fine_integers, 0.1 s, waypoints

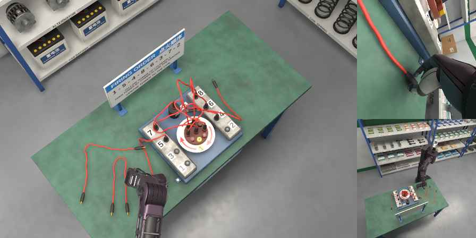R 156 -580 17, -26 24 -93, -67 -74 0, 11, tips 13 23 104, 13 56 105, 5 36 62, -8 34 55, -18 33 50. Base. Camera -21 -253 1744, 11 -36 -93, -95 -32 1
15611,-57977,1668,-27686,10662,5105,1071,1287,2270,10405,1285,5572,10481,543,3630,6210,-850,3420,5540,-1797,3279,5014,0,0,0

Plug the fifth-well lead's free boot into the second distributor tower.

15590,-58038,1368,-27752,10613,4881,842,1282,2505,10348,1279,5384,10426,559,3634,6162,-855,3425,5536,-1768,3277,5081,-1,21,3
